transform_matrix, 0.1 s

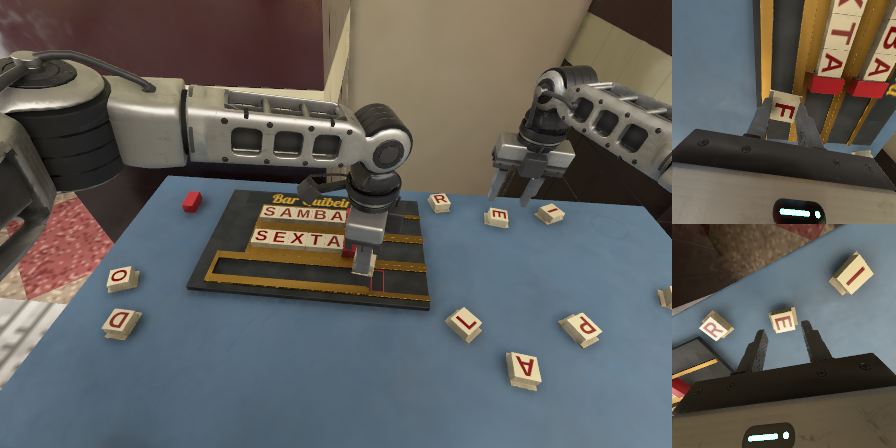R 586 -338 66, 0 0 -100, -28 -96 0, 48. L 434 -47 74, -1 0 -100, 97 -24 -1, 33. Base. Head 0 46. Camera 121 0 469, 70 0 -72, 0 -100 0
right matrix: 0.959 -0.284 -0.004 0.586 -0.284 -0.959 0.001 -0.338 -0.004 0.001 -1.000 0.066; gripper: 0.048
left matrix: 0.238 0.971 -0.007 0.434 0.971 -0.238 0.004 -0.047 0.002 -0.008 -1.000 0.074; gripper: 0.033
base: 0.000 0.000 0.000
head: 0.000 0.801

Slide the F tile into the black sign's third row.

right matrix: 0.959 -0.284 -0.004 0.586 -0.284 -0.959 0.001 -0.337 -0.004 0.000 -1.000 0.066
left matrix: 0.126 0.992 0.002 0.426 0.992 -0.126 -0.005 -0.078 -0.005 0.003 -1.000 0.068; gripper: 0.022
